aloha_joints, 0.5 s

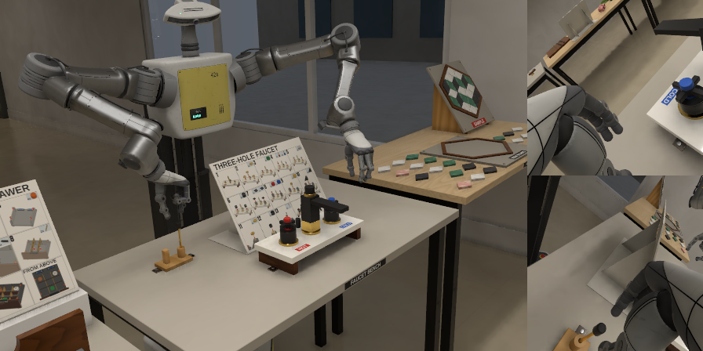R joints 80 95 -103 125 131 -44 -79, 419 -360 164, 0 0 -100, -10 99 0, 21, tips 14 24 134, 17 76 135, 7 47 80, -11 43 71. L joints 95 64 -127 117 25 -33 101, 640 213 172, 0 0 -100, -97 26 0, 46, tips 14 -20 134, 26 -82 136, 7 -82 135, -11 -44 71. Torso joints 806. Base. Camera 1692 -1121 717, -72 63 -30, 67 74 -6
[1.667, 1.111, -2.209, 2.034, 0.445, -0.582, 1.769, 0.44, 0.014, -0.020, 0.134, 0.026, -0.082, 0.136, 0.007, -0.082, 0.135, -0.011, -0.044, 0.071, 1.394, 1.657, -1.800, 2.177, 2.279, -0.760, -1.382, 0.20, 0.014, 0.024, 0.134, 0.017, 0.076, 0.135, 0.007, 0.047, 0.080, -0.011, 0.043, 0.071, 0.806, 0.000, 0.000, 0.000]

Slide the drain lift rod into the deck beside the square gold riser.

[1.667, 1.111, -2.209, 2.034, 0.445, -0.582, 1.769, 0.45, 0.014, -0.019, 0.134, 0.026, -0.082, 0.136, 0.006, -0.082, 0.135, -0.011, -0.044, 0.071, 1.384, 1.644, -1.803, 2.180, 2.267, -0.741, -1.376, 0.10, 0.016, 0.036, 0.132, 0.018, 0.063, 0.133, 0.007, 0.047, 0.079, -0.011, 0.044, 0.070, 0.806, 0.000, 0.000, 0.000]
